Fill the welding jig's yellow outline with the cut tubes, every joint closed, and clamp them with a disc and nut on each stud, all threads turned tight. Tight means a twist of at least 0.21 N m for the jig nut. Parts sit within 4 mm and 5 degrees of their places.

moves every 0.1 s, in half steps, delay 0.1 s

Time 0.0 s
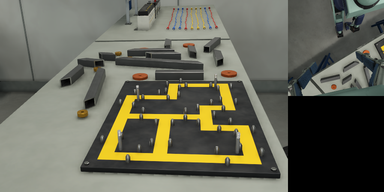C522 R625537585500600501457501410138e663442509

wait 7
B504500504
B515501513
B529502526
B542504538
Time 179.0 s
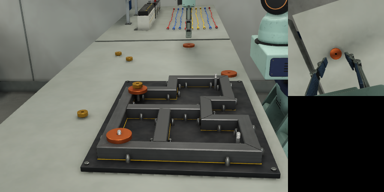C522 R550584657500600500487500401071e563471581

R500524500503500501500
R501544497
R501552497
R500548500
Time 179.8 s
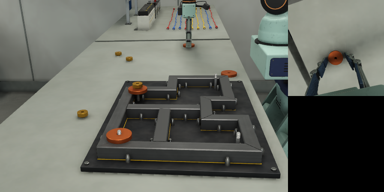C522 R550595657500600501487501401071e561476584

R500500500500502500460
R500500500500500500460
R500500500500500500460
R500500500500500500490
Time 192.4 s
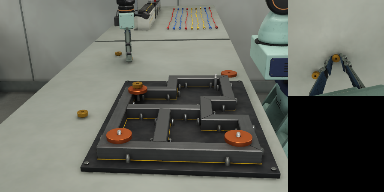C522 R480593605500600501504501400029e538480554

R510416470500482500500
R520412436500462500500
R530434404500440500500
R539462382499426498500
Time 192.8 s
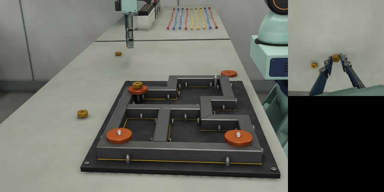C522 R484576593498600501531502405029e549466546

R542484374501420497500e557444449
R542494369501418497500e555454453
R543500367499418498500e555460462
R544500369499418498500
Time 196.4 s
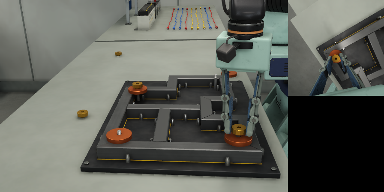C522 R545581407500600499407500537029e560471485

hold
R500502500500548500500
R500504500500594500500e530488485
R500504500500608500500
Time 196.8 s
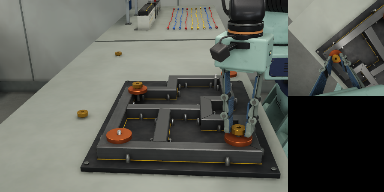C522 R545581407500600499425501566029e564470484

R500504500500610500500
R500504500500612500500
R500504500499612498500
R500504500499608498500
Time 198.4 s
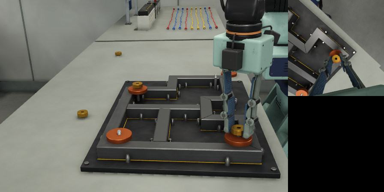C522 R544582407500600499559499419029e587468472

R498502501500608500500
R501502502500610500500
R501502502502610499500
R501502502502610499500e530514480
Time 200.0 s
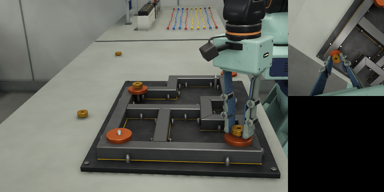C522 R544581408500600499431501572029e608478459

hold
R500502500500500500510
R500502500500500500509
hold
hold
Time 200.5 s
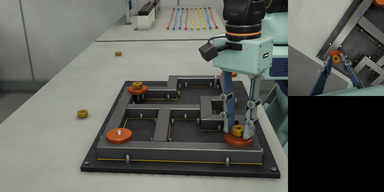C522 R544582408500600499431501572038e608478459

R500500500500474500500
R500500500498430501500
R498498501498400501500
R498498501499390503500
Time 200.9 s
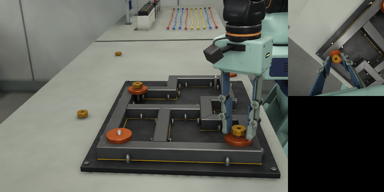C522 R544582408500600499410501544038e605476461

R499500498499388503500e479484515
R502500499498390501500
R502500499498390501500
R498500501498390501500
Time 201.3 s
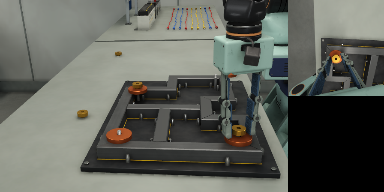C522 R544582408500600499408499461038e599472465

R500500500500392500500
R500498500500392500500e478490513
R500498500498390501500
R500500500498388501500
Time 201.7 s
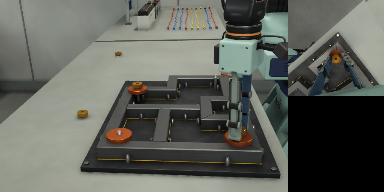C522 R544582408500600499467499406038e593469468

R500500500498388501500
R500500500498392501500
R500500500501390502500
R500500500501390502500
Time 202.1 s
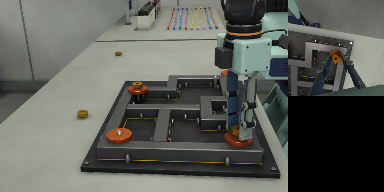C522 R544582408500600499549499413038e587468472

R500500500500390500500e478496513
R498500501498390501500
R500500500498390501500
R500500500500388500500
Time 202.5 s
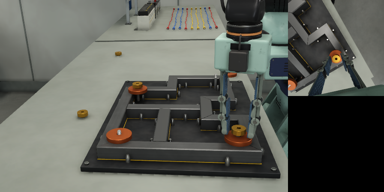C522 R544582407500600499598500479038e581467475

R500500500501390502500
R500502500501392502500
R500500500500390500500e477502512
R500500500500390500500
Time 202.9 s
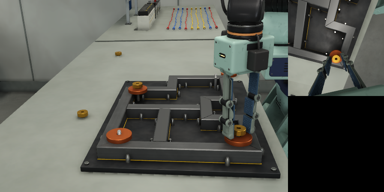C522 R545582407500600499581501559038e576467478

R500500500500390500500
R500500500500390500500
R500500500500390500500
R500500500500390500500
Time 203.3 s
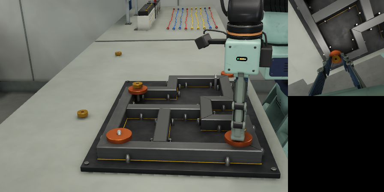C522 R545582407500600499510501600038e569468481

R500500500500390500500
R500500500498390501500e478506513
R500500500498388501500
R500500500501388502500
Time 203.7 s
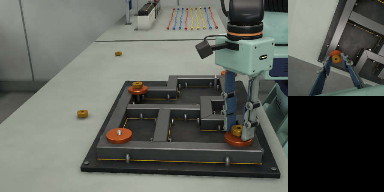C522 R545582407500600499432501573038e563470484

R498500501501416502500
R500500500500462500500
R500500500500492500462
hold
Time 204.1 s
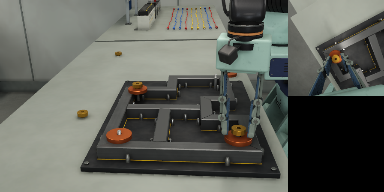C522 R545582407499600499405500531038e561471485

hold
R498500501
hold
hold
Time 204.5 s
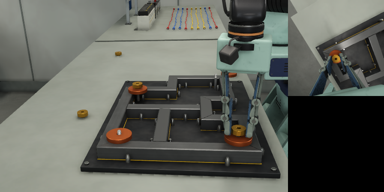C522 R545582407499600499405500532029e561471485

R498500501500526500500
R498500501499570498500
R498500501499600498500
R498500501500610500500
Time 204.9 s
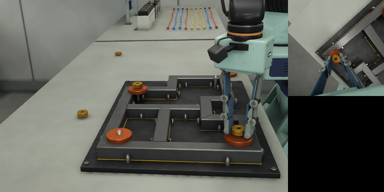C522 R545582407500600499428501570029e563470484

R498500501500612500500
R498500501500610500500
R498500501500612500500
R498500501502612499500
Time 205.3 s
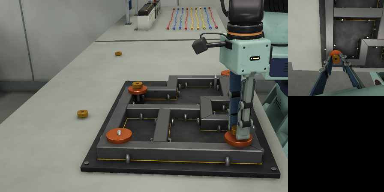C522 R545582407500600499505501600029e569468481

R498500501502612499500
R500500500500610500500
R500500500500608500500
R500500500500610500500e534496483
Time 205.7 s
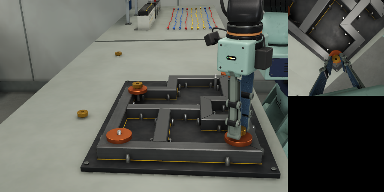C522 R545582407500600499578501563029e574467478

R500500500500612500500
R500500500502610499500
R498500501502610499500
R500500500500612500500
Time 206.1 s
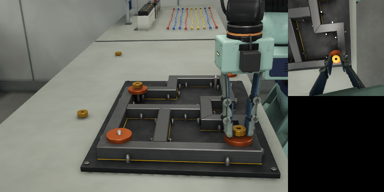C522 R544582407500600499599500483029e581467475

R500500500500612500500
R498500501501610497500e530504483
R498500501501610497500
R498500501500610500500
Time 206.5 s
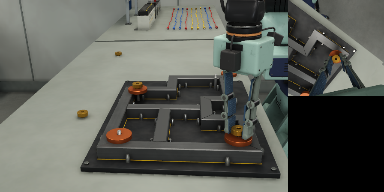C522 R544582407500600499552499415029e587468471

R498500501500610500500
R498500501502608499500
R498500501502610499500
R498500501502612499500e533510481
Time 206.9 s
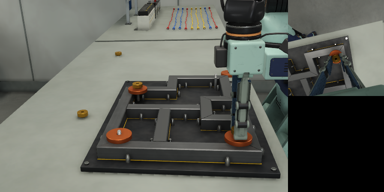C522 R544582408500600499472499404029e592469468

R498500501502612499500
R500500500503610501500
R500500500503612501500
R500500500502612499500
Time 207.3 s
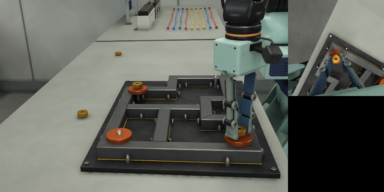C522 R544582408500600499409499458028e599472465

R500500500502610499500
R500500500502608499500e530520480
R500500500502608499500
R500500500502610499500
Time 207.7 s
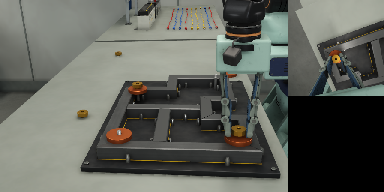C522 R544582408500600499408500539028e605476461

R500500500502586499500
R500500500500540500500
R500500500500510500500
hold
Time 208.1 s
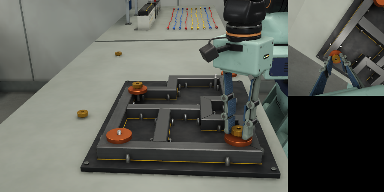C522 R544582408499600499431500572028e607478459

hold
R500500500500500500510
hold
hold
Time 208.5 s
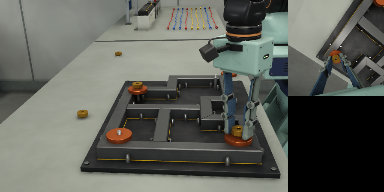C522 R544582408499600499431500572037e607478459

hold
R498500501500474500500
R498500501500430500500
R500500500498400501500
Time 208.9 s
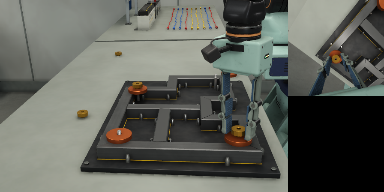C522 R543582408500600499415500552038e605476460

R502500499498392501500e479484515
R502500499498390501500
R500498500498388501500
R499498503498390501500
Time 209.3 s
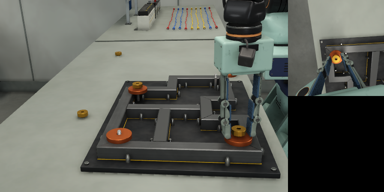C522 R544582408500600499404499472038e600473464

R500500500498388501500
R502500499500390500500
R500498500501390502500e479492513
R500500500498392501500
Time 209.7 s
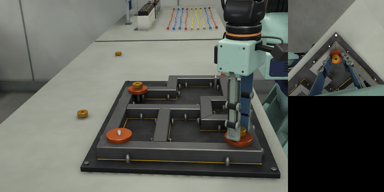C522 R544582408500600499457499410038e594470468

R502502499498390501500
R498500501498390501500
R500500500500390500500
R500500500501392502500
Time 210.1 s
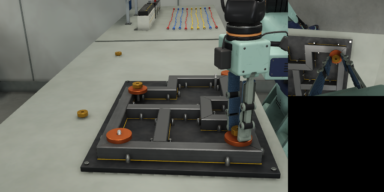C522 R544582408500600499539499408038e588468471

R500500500499390503500
R500498500498390501500e478496513
R500498500500390500500
R502500499500390500500
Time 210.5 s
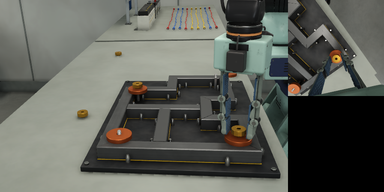C522 R544582407500600499595500469038e582467474

R500502500500390500500
R498502501501390502500
R500500500501390502500
R500500500500392500500
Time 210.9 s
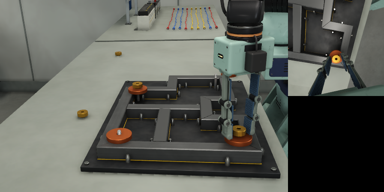C522 R545582407499600499586501551038e576467477

R500500500500390500500
R500500500500388500500e477502512
R500500500500392500500
R500500500500390500500
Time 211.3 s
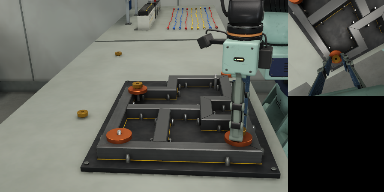C522 R545582407500600499520501598038e570468480

R500500500500388500500
R500500500500390500500
R500500500500390500500
R500500500500390500500
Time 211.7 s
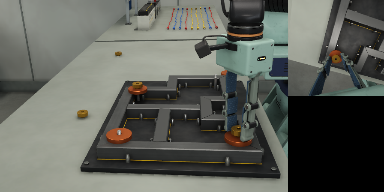C522 R545582407500600499440501580038e563470483

R501500502500388500500
R498500501500416500500
R500500500500462500500
R500502500500492500462
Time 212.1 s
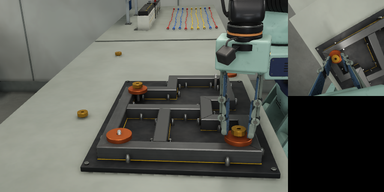C522 R545582407500600499405500532038e559472485

hold
R500500500
hold
hold
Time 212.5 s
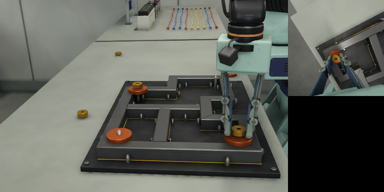C522 R545582407500600499405500532028e559472485

hold
R498500501500524500500
R498500501500570500500
R498500501500602500500
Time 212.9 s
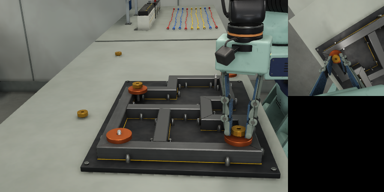C522 R545582407500600499416500554028e560471485

R498500501500610500500
R498500501500610500500
R498500501500610500500
R498500501500612500500
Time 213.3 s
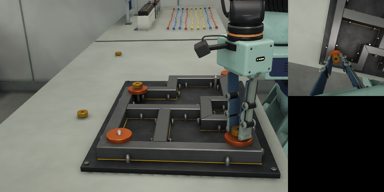C522 R545582407500600499483501599028e566469482

R498500501500612500500
R498500501500612500500e533492486
R498500501500610500500
R498500501500610500500
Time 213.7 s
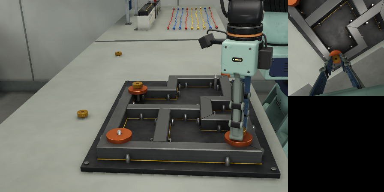C522 R545582407500600499564501577028e572468479

R498500501500610500500
R498500501500612500500
R498500501500610500500
R498500501502610499500e531500482
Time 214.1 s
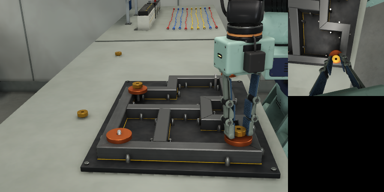C522 R545583407500600499600500503028e578467476

R498500501501610497500
R498500501501612497500
R498500501500608500500
R500500500500610500500
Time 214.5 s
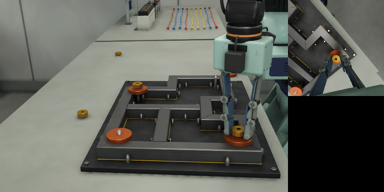C522 R544583407500600499569499428028e584467473

R500500500502612499500
R500500500501610497500e531508482
R500500500500610500500
R500500500500610500500
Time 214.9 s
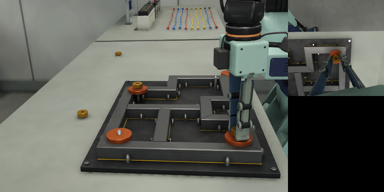C522 R544582408500600499492499400028e591469469

R500500500502612499500
R500500500502610499500
R500500500502610499500
R500500500502610499500e530516480
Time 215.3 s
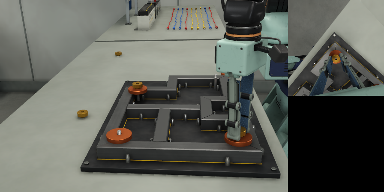C522 R544582408500600498420499440028e596470466

R500500500502610499500
R500500500504612498500
R500500500503610496500
R500500500501610497500
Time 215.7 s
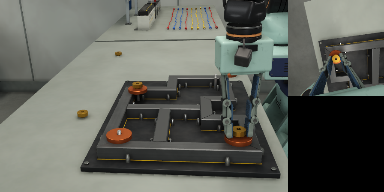C522 R544582408500600499402500520028e602474462

R500500500501610497500e528522479
R500500500501586497500
R500500500500540500500
R500500500500510500500
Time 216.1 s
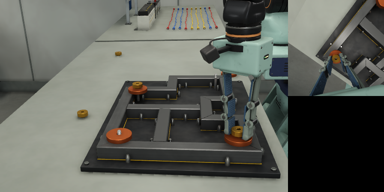C522 R544582408500600499430501572028e607477459

hold
hold
R500500500500498500510
hold
hold
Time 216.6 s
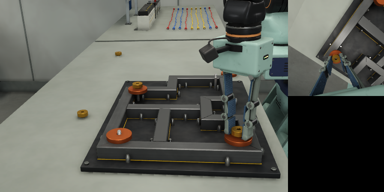C522 R544582408500600499430501572030e607477459

hold
R500500500500476500500
R500500500500430500500
R498500501498398501500
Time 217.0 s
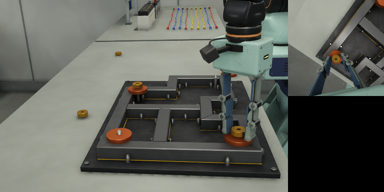C522 R544582408500600499420500560038e605476460

R498500501498390501500
R501500502499388503500
R500498500498390501500
R500498500498388501500
